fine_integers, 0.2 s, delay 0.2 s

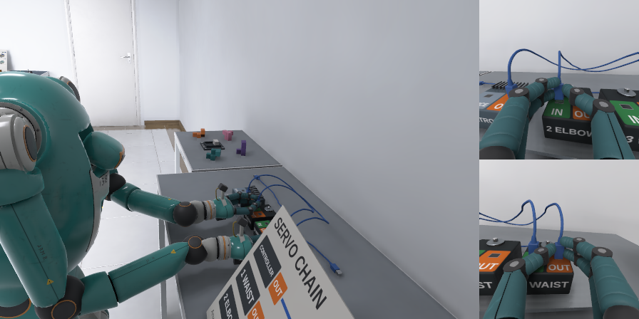R 589 -186 73, 100 -6 -3, -6 -99 15, 7, tips 0 -13 145, 12 10 145, -12 12 147. L 589 52 77, 99 16 0, 16 -98 -7, 5, tips 0 13 145, 12 -7 146, -12 -13 147. Base. Camera 238 -882 582, 28 90 -34, 96 -28 5
58879,-18628,7318,21473,910,20839,661,0,-1273,14501,1152,959,14521,-1151,1237,14699,58888,5156,7703,-21067,-953,-20966,514,0,1260,14504,1152,-665,14550,-1151,-1262,14695,0,0,0

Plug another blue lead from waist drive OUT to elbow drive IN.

58998,-18686,7196,21512,921,20786,0,0,611,13604,1151,-245,14016,-1151,-367,13993,58910,5261,7543,-21265,-955,-20784,0,0,-573,13603,1151,551,13977,-1152,387,13969,21,13,-1
